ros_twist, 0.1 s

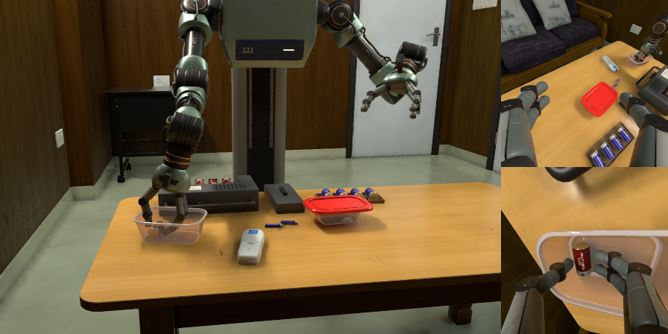R 624 -351 31, 2 -30 -95, 30 91 -28, 30, tips 0 -25 145, 12 22 146, -12 22 146. L 541 238 283, 63 -53 -56, -64 -77 0, 106, tips 0 62 145, 12 -61 147, -12 -61 147. Base. Camera 1639 -272 420, -96 13 -24, 14 99 0

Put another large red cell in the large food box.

right_twist: {linear: {x: -0.001, y: 0.002, z: 0.123}, angular: {x: 0.00, y: 0.00, z: 0.00}}
right_gripper: {position: 0.030}
right_thumb: {thumb_x: 0.000, thumb_y: 0.000, thumb_z: 0.000}
right_index: {index_x: 0.000, index_y: 0.000, index_z: 0.000}
right_middle: {middle_x: 0.000, middle_y: 0.000, middle_z: 0.000}
left_twist: {linear: {x: 0.000, y: 0.000, z: 0.000}, angular: {x: 0.00, y: 0.00, z: 0.00}}
left_gripper: {position: 0.106}
left_thumb: {thumb_x: 0.000, thumb_y: 0.000, thumb_z: 0.000}
left_index: {index_x: 0.000, index_y: 0.000, index_z: 0.000}
left_middle: {middle_x: 0.000, middle_y: 0.000, middle_z: 0.000}
cmd_vel: {linear: {x: 0.000, y: 0.000}, angular: {z: 0.00}}
